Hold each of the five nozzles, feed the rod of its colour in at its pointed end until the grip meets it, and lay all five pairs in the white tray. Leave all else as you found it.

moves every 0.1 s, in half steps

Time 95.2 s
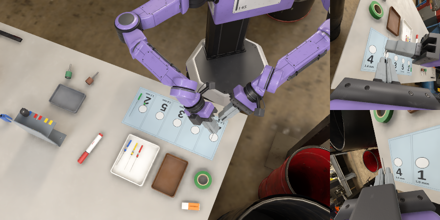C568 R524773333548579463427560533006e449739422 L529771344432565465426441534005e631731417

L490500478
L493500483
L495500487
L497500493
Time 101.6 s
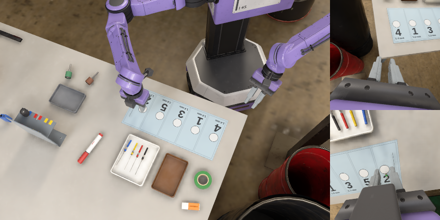C568 R453783364498600497410500543028e438743445 L558779360460580455425500567022e649711426

R496506617509500496500e483526593
R497504580
hold
R500502520
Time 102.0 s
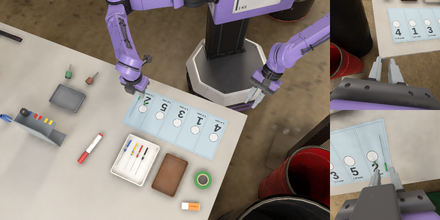C568 R453783376500600499410500543028e436746457 L558779360460580455425500567022e649711426

hold
hold
hold
R500522500500502500487
R498542500
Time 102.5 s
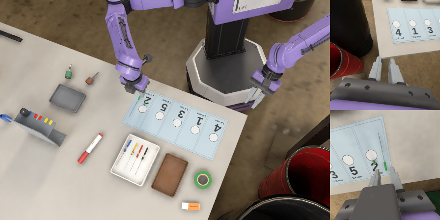C568 R453784377500600500410500543019e436746457 L558779360460580455425500567022e649711427

R498552502
R498546502
R500530502
R500518500
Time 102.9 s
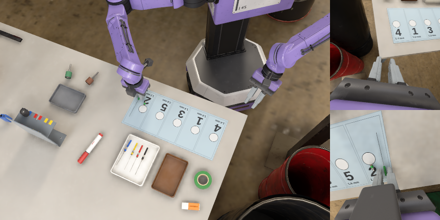C568 R452791377500600500410500544015e436747459 L558779360460580455425500567022e649711426

R500510500
hold
hold
hold
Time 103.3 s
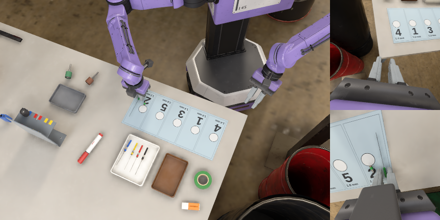C568 R452792377500600500410500544015e436747459 L558779360460580455425500567022e649711426

R500500500500500500485
hold
hold
hold
R504494499
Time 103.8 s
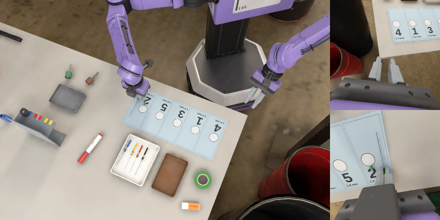C568 R452792377500600500410500544004e436747459 L558779360460580455425500567022e649711426

R519474494500504500500
R540452486500506500500
R574452474500510500500
R605464462500514500500
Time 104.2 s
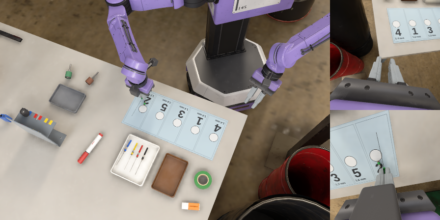C568 R459786375500600500412500547004e436746456 L558779360460580455425500567022e649711426

R626482454500516500500
R637492449500518500500
R641496447500518500500
R643498448500518500500
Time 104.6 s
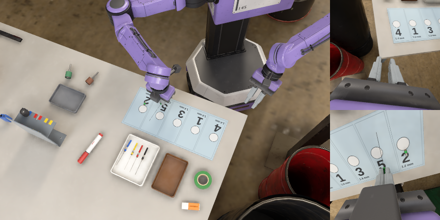C568 R479785367499600500416499555004e439742442 L558779360460580455425500566022e648711427

R643498448500518498500
R643498448500516498500
R641498449498516498500
R641498449498518498500
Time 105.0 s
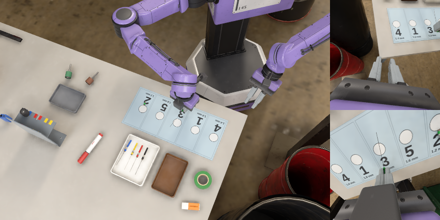C568 R500785359499600501421499562004e446737426 L558779360460580455425500566022e648711427

R642498446498518498500e579478400
R641498449498518498500e586480404
R628500453498516498500e586486415
R609500461498514498500e578488430
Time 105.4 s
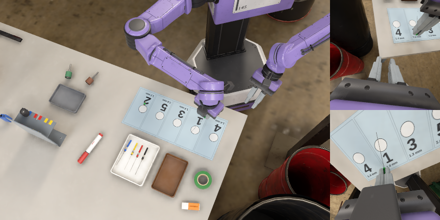C568 R520785352499600501427499569004e458734411 L558779360460580455425500566022e648711426

R574500472
R542498484
hold
R504498497500500500500
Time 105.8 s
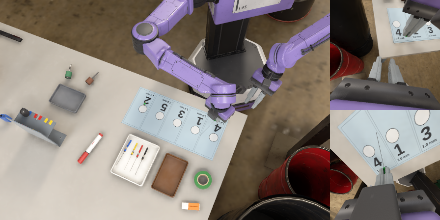C568 R527785349500600500430500571004e465733406 L558779360460580455425500567022e648711426

R502500500
hold
hold
R500520500
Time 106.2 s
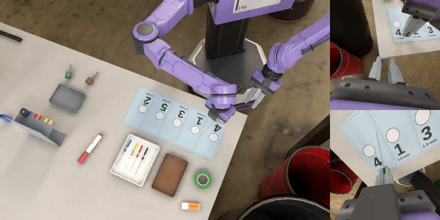C568 R528785349500600500429500571004e465733405 L558779360460580455425500567022e648711426

R498538500
R498546500
R500540500
R500526500
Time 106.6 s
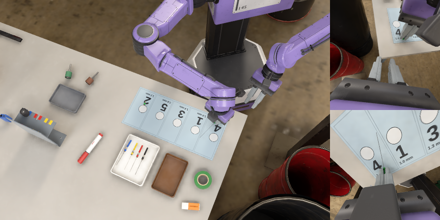C568 R527791349500600500429500571004e465734405 L558779360460580455425500567022e649711426

R500516502500500500510
hold
R496498501 L496500499500500500506
R480474504498494500500 L471502489500502500500
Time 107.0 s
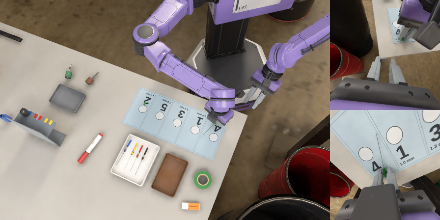C568 R527792349500600500429500571014e465735405 L557779360460580455425500567028e648711426

R455452511498488500508 L443504476
R418448520496480503500e446498547 L412506466500504500500
R383462528495476505500 L391506460500506500500
R360478535495472505500 L380506458
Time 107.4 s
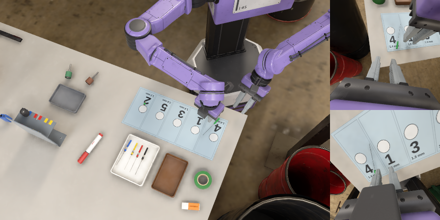C568 R515785352498600498423500564022e459734411 L545780355459580456427500568028e639714423

R350488537493470505500 L380506456498506500500
R346492537493468505500 L391506460498506500500
R346494537493468505500 L408502467498506502500
R344496538495466505500 L437502477
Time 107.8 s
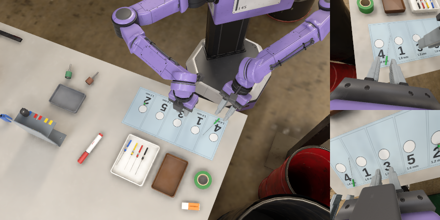C568 R493784357497600493414501550022e446737426 L529781349458580458429500570028e622722420

R344496538495468505500
R347496539493468505500
R349496539493468505500
R362496536493470505500
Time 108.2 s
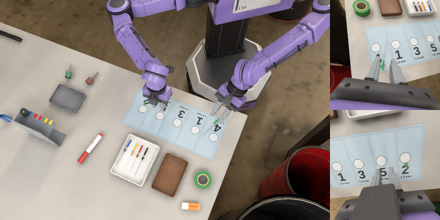C568 R470783363497599489406501535022e439742443 L526781348457580458429500571028e617724419

R380496531495474505500
R418498520
R453498511
hold
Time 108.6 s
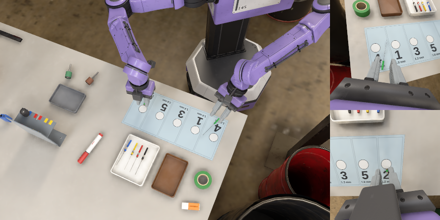C568 R457783366496599487404500526022e436745452 L526781348457580457429500571028e617725419

hold
R498500500500500500500
hold
hold
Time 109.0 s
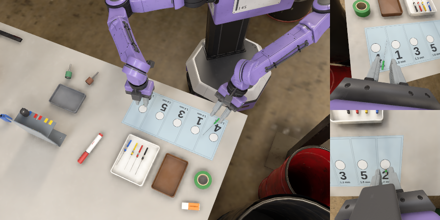C568 R457783366496599487403500526022e436745452 L526781348457580457429500571028e618724419

hold
R500522502500504500492e497494507 L502522500500500500487
R500542502500508500500 L502542498
R500552502500508500500 L502552500
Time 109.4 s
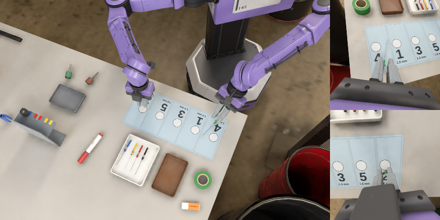C568 R457786366496599487404500528014e436745453 L526785348457580457429500571015e617725419

R500544500 L500546498
R500530500 L500532500
R500518500
L500510502
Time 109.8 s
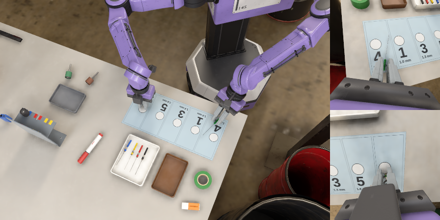C568 R456791366496599487404500530014e436745454 L526790348457580457429500571015e617728419

hold
R500502500
hold
R500500500500500500486 L500500500500500500485
hold
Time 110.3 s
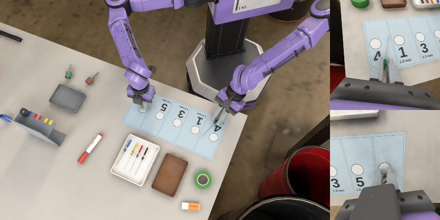C568 R456792366496599487405500530009e436745454 L526790348457580457429500571010e617729419

hold
hold
R504494499 L502496500502500500500
R519472492499502494500 L503478504507496505500
